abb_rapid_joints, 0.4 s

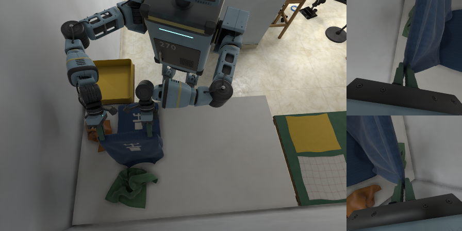R joints 109 35 -100 82 78 -48 -59, 664 -164 350, 62 27 -73, 68 28 68, 6. L joints 100 8 -84 85 -133 100 3, 577 35 350, 62 26 -74, -68 -29 -67, 7. Torso joints 509. Base. Camera 732 197 1114, -34 -11 -94, -33 94 1
T_ROB_R: MoveAbsJ [109.3,35.0,-99.7,81.6,78.0,-48.3,-58.9], vmax, fine, tool0;
T_ROB_R: g_MoveTo 6.2;
T_ROB_L: MoveAbsJ [99.6,8.4,-84.2,84.8,-133.2,100.2,3.0], vmax, fine, tool0;
T_ROB_L: g_MoveTo 6.6;
Set_torso [508.8];
Set_base [0.0,0.0,0.0];

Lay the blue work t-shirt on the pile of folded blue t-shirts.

T_ROB_R: MoveAbsJ [109.2,41.6,-101.4,92.5,74.2,-48.7,-53.8], vmax, fine, tool0;
T_ROB_R: g_MoveTo 4.3;
T_ROB_L: MoveAbsJ [100.5,7.8,-88.5,91.2,-129.1,101.8,11.4], vmax, fine, tool0;
T_ROB_L: g_MoveTo 4.2;
Set_base [-0.1,0.2,0.0];
